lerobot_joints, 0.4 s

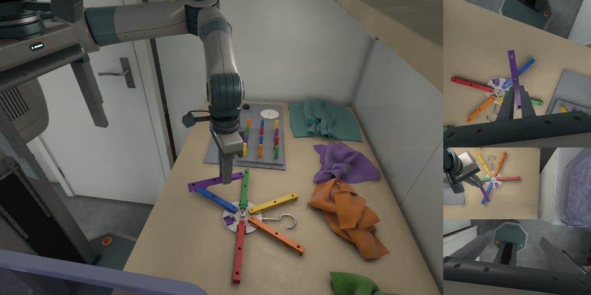R joints 124 25 -95 124 -59 81 -85, 412 -54 358, 0 0 -100, 0 -100 0, 128. L joints 96 36 -109 103 92 -74 -78, 594 186 103, -2 0 -100, -58 81 1, 15. Torso joints 766. Base. Camera 753 -278 592, -27 74 -62, 95 32 -3
{"right_j1.pos": 123.7, "right_j2.pos": 24.9, "right_j3.pos": -95.4, "right_j4.pos": 123.6, "right_j5.pos": -59.4, "right_j6.pos": 81.4, "right_j7.pos": -85.1, "right_grip.pos": 100, "left_j1.pos": 95.9, "left_j2.pos": 36.1, "left_j3.pos": -109.1, "left_j4.pos": 103.3, "left_j5.pos": 91.7, "left_j6.pos": -74.2, "left_j7.pos": -78.3, "left_grip.pos": 12, "t1.pos": 766.1, "forward.pos": 0.0, "left.pos": 0.0, "turn_left.pos": 0.0}

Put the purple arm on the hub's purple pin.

{"right_j1.pos": 123.7, "right_j2.pos": 24.9, "right_j3.pos": -95.4, "right_j4.pos": 123.7, "right_j5.pos": -59.4, "right_j6.pos": 81.3, "right_j7.pos": -85.0, "right_grip.pos": 100, "left_j1.pos": 90.7, "left_j2.pos": 24.5, "left_j3.pos": -109.9, "left_j4.pos": 97.5, "left_j5.pos": 87.9, "left_j6.pos": -70.4, "left_j7.pos": -66.4, "left_grip.pos": 0, "t1.pos": 766.8, "forward.pos": 0.0, "left.pos": 0.0, "turn_left.pos": 0.0}
